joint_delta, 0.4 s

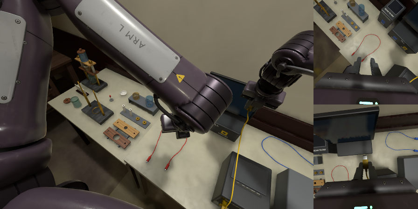R joints 115 26 -117 83 -70 7 158, 623 -164 314, 31 -6 -95, -21 -98 0, 15. L joints 136 11 -119 126 -68 11 -134, 409 82 317, 34 20 -92, 50 -87 -1, 28. Torso joints 823. Base. Camera 130 31 734, 63 27 -73, 39 -92 0

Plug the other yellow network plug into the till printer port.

R457504492517540438514485 L500500500499500500499500 B500500500
